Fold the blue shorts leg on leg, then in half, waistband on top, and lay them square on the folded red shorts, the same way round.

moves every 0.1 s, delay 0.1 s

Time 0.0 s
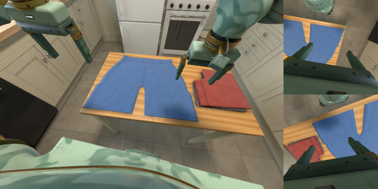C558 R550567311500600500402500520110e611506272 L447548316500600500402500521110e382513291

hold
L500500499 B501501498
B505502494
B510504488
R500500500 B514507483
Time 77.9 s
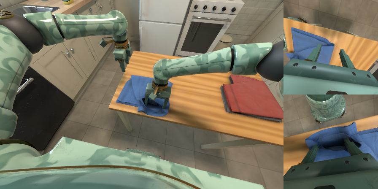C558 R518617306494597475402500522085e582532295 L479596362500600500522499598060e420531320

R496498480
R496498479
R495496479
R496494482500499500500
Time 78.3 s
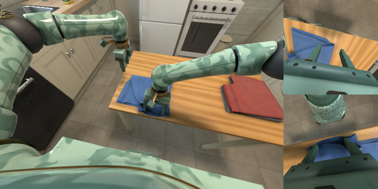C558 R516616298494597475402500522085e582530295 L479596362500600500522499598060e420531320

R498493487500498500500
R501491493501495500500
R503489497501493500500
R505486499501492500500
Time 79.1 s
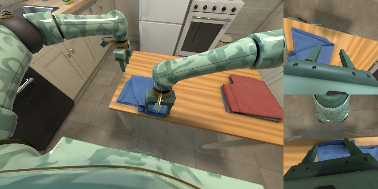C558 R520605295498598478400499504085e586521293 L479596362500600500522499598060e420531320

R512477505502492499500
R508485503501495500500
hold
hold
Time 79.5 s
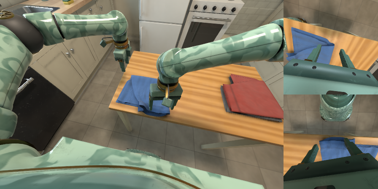C558 R523598297500598479400499496085e588517291 L479596362500600500522499598060e420531320

hold
R503500507502494501475 L502499498
R506500515503488502500 L504500496
R508500518503485502500 L505501496
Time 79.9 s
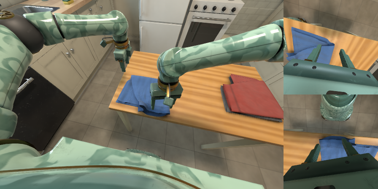C558 R525599300501598481401498487060e589519291 L480596361500600501522499598060e420531320

R507500518503485502500 L504502496
R507500517504485502500 L504502496
R507499517504485502500 L505502495
R507499517504485502500 L505502495499500501500
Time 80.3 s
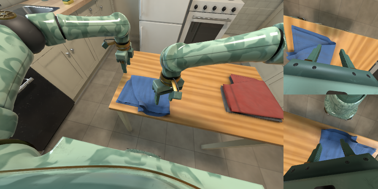C558 R528599307501599486406496465060e592521290 L482597359500600501522499598060e421531320

R507500518504485502500 L505502495
R506500518504485502500 L505503495
R506499517503485502500 L505503495
R506500517503485502500 L505503495
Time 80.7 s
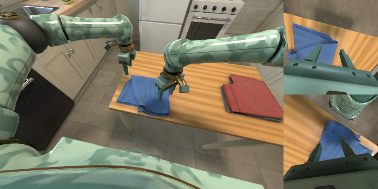C558 R531599315501600492417496444060e594525290 L484599358499600500522500598060e423531320

R506500517504485503500 L506503495
R507500517503485502500 L506504495
R507500517502485501500 L506504494
R506502518502485500500 L506504494
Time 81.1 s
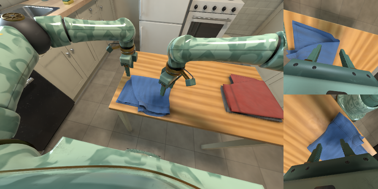C558 R533599323499600495432496427060e595529290 L486600355499600500522501598060e424532321

R506503518502485500500 L507504494
R506504518502485500500 L507505494
R507506518502485500500 L507505494
R506507517502485500500 L507506494
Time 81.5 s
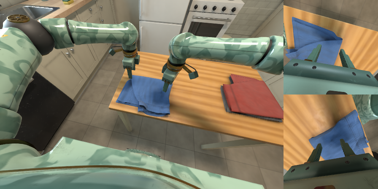C558 R536601331500600498450498414060e594533290 L489603353499600499522501598060e426533321

R505509516502484500500 L507507494e505500501
R505510515502484500500 L506509494
R505512513502485500500 L505510495
R504520510501489500500 L504517495
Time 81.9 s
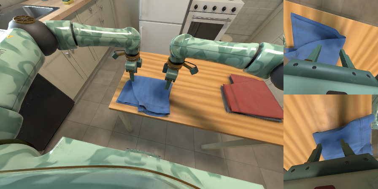C558 R539605337500600500471500404060e593539291 L492607351499600500522501598060e428534322

R503526507501492500500 L503521496
R501519504 L502515498
L501505499
R500499499
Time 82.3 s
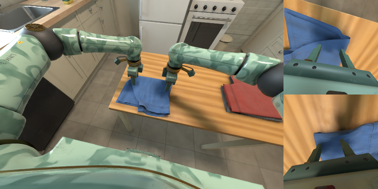C558 R539613340500600500478500402060e591544291 L493613350499600499522501598060e429538322

hold
hold
hold
R499500500 L501500499
R499502500 L502502500
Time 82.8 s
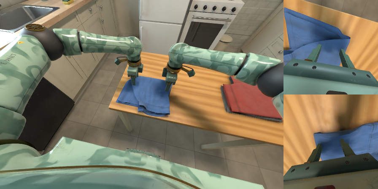C558 R539613340500600501478501402060e592544291 L493613350500600499522501598060e430538322

R499504501 L503503500
R499504501 L504504500501499500500
R499503501 L505504500
R499503501499500500500 L504504500
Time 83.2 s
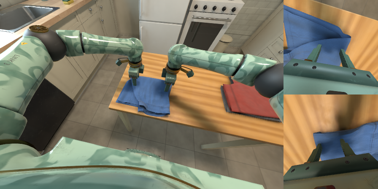C558 R539615340500600500478500402060e591545291 L495615350499600500521500598060e431539322

R499504501 L503504500500500499500
R499505500 L501504500
R499505500 L500505500
R500505500 L500505499
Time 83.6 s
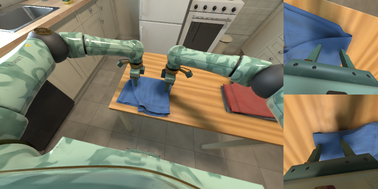C558 R539617341500600499478499402060e589547291 L495617350500600500521500598060e432541322

R500505499 L500505499
R500505499 L500505499
R500504499 L500504500
R500503500 L500503500
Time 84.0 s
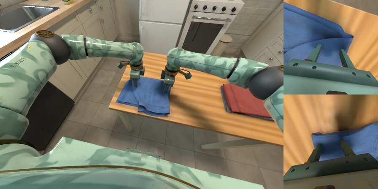C558 R539619341500600499478499402060e589548291 L496619350500600500521500598060e432542322

R500503500 L500503500
R500503500 L500503499
R500504499 L500504499
R500504499 L500504500
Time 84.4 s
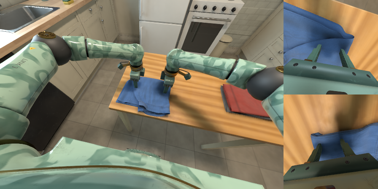C558 R539620341500600500478500402060e589549291 L496620350500600500521500598060e432543322

R500500500 L500500500
hold
hold
hold
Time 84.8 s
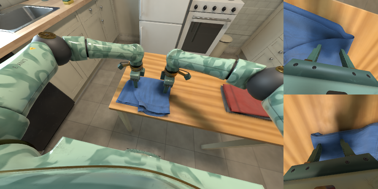C558 R538620341500600500478500402060e589549291 L496620350500600500521500598060e432543322

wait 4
R500502500 L500502500
R500503500 L500503500
hold
R500503500 L499503500
hold
hold
R501503500 L500504500
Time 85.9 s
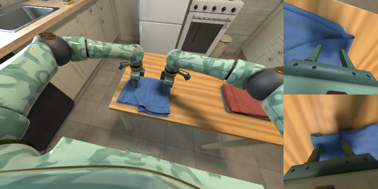C558 R539620341500600500478500402060e589549292 L496621351501600501521499598060e432543322

hold
R500504500
R500504500
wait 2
R500503500500500500497 L499504500500500501497
hold
R501504500499500500497 L500503500499500500497
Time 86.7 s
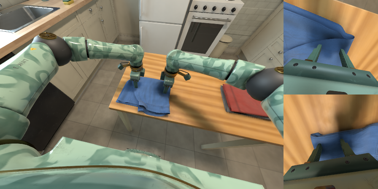C558 R538621341500600501478501402057e589549291 L496621351500600501521499598058e433543322

hold
R500503499499500500497 L499504499499500500497
hold
R500503499499500500497 L499504499500500501497
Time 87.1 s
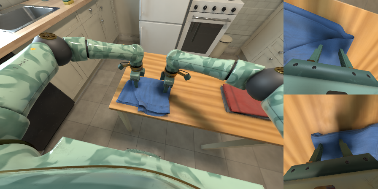C558 R539621341500600500478500402052e589549291 L496621351501600501521499598053e432544322

R500504499
R500504499500500500497 L499503500499500500497
L499503500499500500500
R501503499499500500497 L500504500499500501497
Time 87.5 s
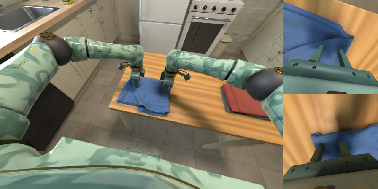C558 R538621341500600501479501402048e589549291 L496621351501600501521499598049e432544322

hold
R500504500499500500497 L499504499500500500497
L499504499500500500500
R500503499500501500497 L499504499499500500497
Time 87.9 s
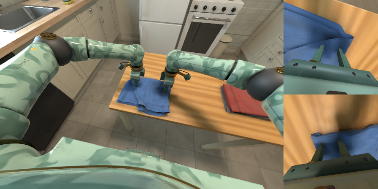C558 R538621341500600500479500402043e589549291 L496621351501600501521499598044e433544322

hold
R501504499499500500497 L499504499500500501497
L499504499500500501500
R500504500499500500497 L499504499499500500497
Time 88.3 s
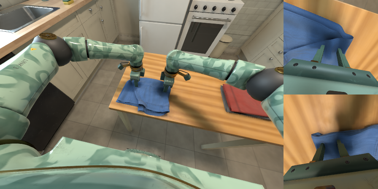C558 R539621341500600500479500402040e589549291 L496621351500600501521499598041e433544322

L499504500499500500500
R500503499500500500497 L499504500500500501497
hold
R501504499499500500497 L499504499499500500497
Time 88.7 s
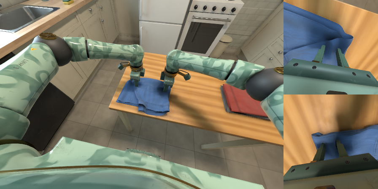C558 R538621341500600501479501402036e589549291 L496621351500600501521499598037e433544322

L499504499499500500500
R500503499499500499497 L499504499500500500497
L499504499500500501500
R500504499500501500497 L499504500499500501497
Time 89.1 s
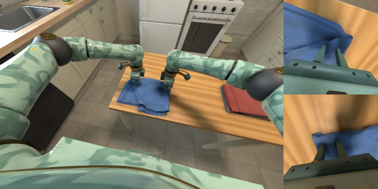C558 R538621341501600500479500402032e588549292 L496621351501600501521499598033e432544322

hold
R501504499499500500497 L499504499500500500497
hold
R500504499499500500497 L499504499500500501497
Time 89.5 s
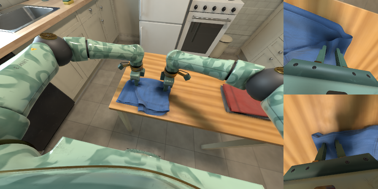C558 R539621341500600500479500402029e589549291 L496621351501600501521499598029e432544322

hold
R500503499500500500497 L499504500499500500497
L499504500499500500500
R501504499499500500497 L499505499500500501497
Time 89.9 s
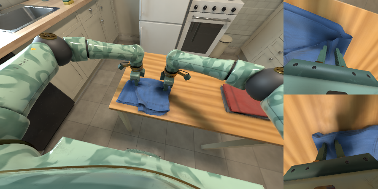C558 R538621341500600501479501402026e589549291 L496621351501600501521499598026e433544322

L499504499500500501500
R500504499499500500497 L499504499500500500497
hold
R500504498499500500497 L499504499499500501497
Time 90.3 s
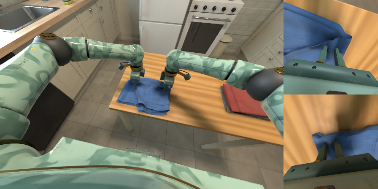C558 R539621341500600500479500402023e589549291 L496621351501600501521499598024e432544322

hold
R501503499500500500497 L499504500500500500497
L499504499500500500500
R500504499499501499497 L499504499500500500497
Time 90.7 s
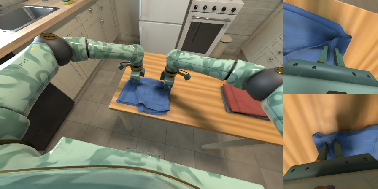C558 R539621341500600501479501402020e589549291 L496621351501600501521499598021e432544322

hold
R500504499499500500497 L499505499499500501497
hold
R501504499499500500497 L499504499500500500497
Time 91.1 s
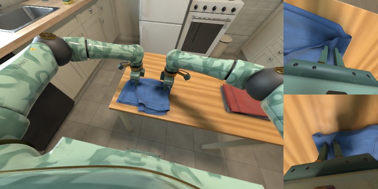C558 R538621341500600500478500402019e589549291 L496621351500600501521499598019e433544322

L499504499500500500500
R500503499500500500497 L499504500499500500497
hold
R501504499499500500497 L499505499500500501497
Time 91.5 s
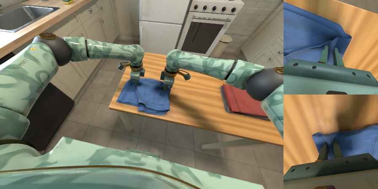C558 R538621341500600501479501402018e589549291 L496620351501600500521499598018e432544322

L499504499
R501504499499500499497 L499504499500500500497
L499504499499500500500
L499504499499500500497
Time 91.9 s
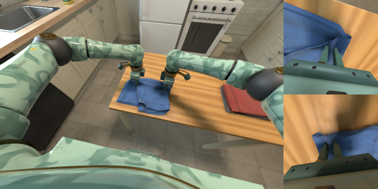C558 R538621341500600500479500402017e589549292 L496620351501600501521499598017e432544322

hold
L499505499500500501497
hold
L500504499
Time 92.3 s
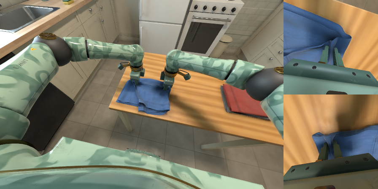C558 R539621341500600500479500402017e589549292 L496621351500600501521499598016e433544322

R500504499500500500497
hold
hold
R501504499499501500500
hold
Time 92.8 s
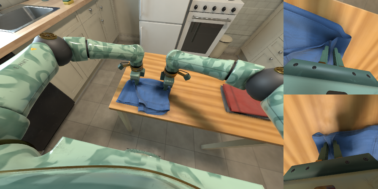C558 R538621341500600501479501402016e589549291 L496621351500600501521499598016e433544322

hold
R501503499
hold
R501504499499500500497
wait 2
L499504499499500500497
hold
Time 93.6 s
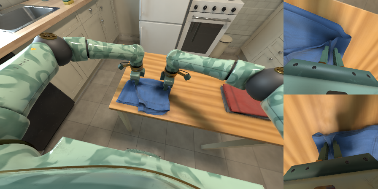C558 R539621341500600500478500402016e589549291 L496621351500600501521499598016e433544322

hold
hold
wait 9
R501504499500500499514 L500504499500500500514
R501503499
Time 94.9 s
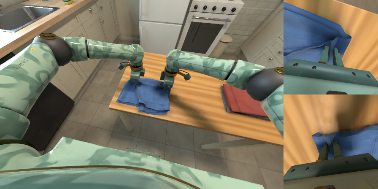C558 R538621341500600500478501402021e589549291 L496621351500600501521499598029e433544322

R501503499499500500500 L499503500
hold
hold
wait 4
R500503499500500500515 L499504499500500501516
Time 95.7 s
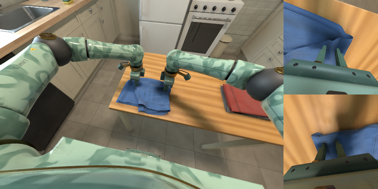C558 R539621341500600500479500402030e589549291 L496621351501600501521499598029e432544322

hold
R501503500 L499503500
hold
hold
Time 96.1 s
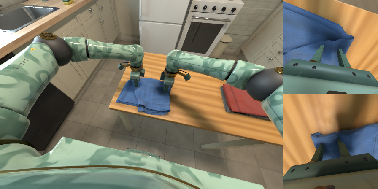C558 R538621341500600500479500402044e589549291 L496621351500600501521499598045e433544322

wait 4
R501503500499500499516 L499503500499500500515
hold
L499504500
R501503500500501500500
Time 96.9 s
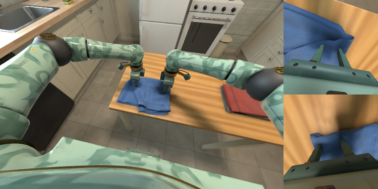C558 R538621341500600500479500402058e589549292 L496621351501600500521500598045e433544322

hold
hold
R501502500 L500503500
hold
R501503500
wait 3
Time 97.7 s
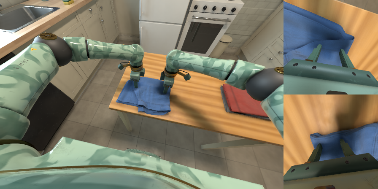C558 R538621341500600500478500402059e589549291 L496621351500600500521500598059e433544322

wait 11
R501496501 L499497499
R501490501 L499491500500501501500
R501486501 L500487500
R500486500 L500485499
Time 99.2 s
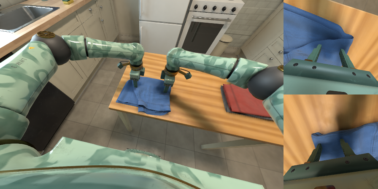C558 R539617341500600500478500402060e589547291 L496617350500600500522500598060e432542322

R500490499 L499490499
hold
L500500500499500500500
hold
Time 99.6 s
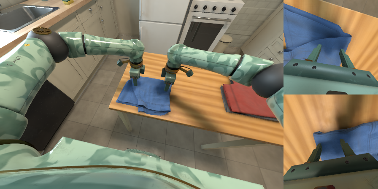C558 R539615341500600500478500402060e590546291 L495615350500600500522500598060e432540322

hold
R500496504497500501518 L501495504498500500518
R501493509495500502500 L502491509495500501500
R501493511494500502500 L503493510494500501500
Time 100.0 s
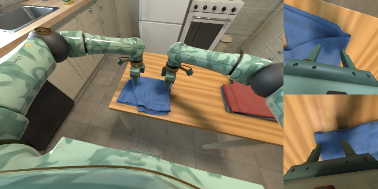C558 R539613343499600496478496403078e588545292 L496613352499600496522504597078e434540322

R501497509495499501500 L503497509495500501500
R502502508497499501500 L502502508496500501500
R502507506 L501506507
R501510503499500500500 L500510503
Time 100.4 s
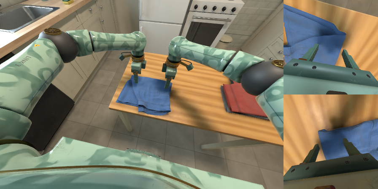C558 R540614347497599490479490403078e583547294 L497614356498599490522510597078e440542322

R500511501 L500512501
R500512500 L500513500
R500513500 L500513499
R500508500 L500508499
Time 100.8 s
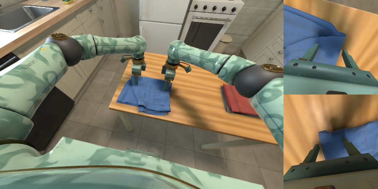C558 R540619347498599490479489403078e581550294 L497619356498599490522510597078e441545322

hold
hold
R500500499
hold
R500501499 L500501500
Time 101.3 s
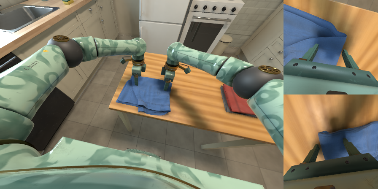C558 R540620347497599490479489403078e581550294 L497620356498600490522510597078e441546322

R500501499501501500500 L500502499
R500502499 L500502499
R500502499 L499502499
R500502499 L499502500
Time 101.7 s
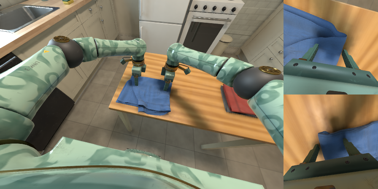C558 R540621347497600491478490403078e581551293 L497621356498600490522510597078e441546322

R500502500 L500502500
R500502500 L500502499
R500501499
hold
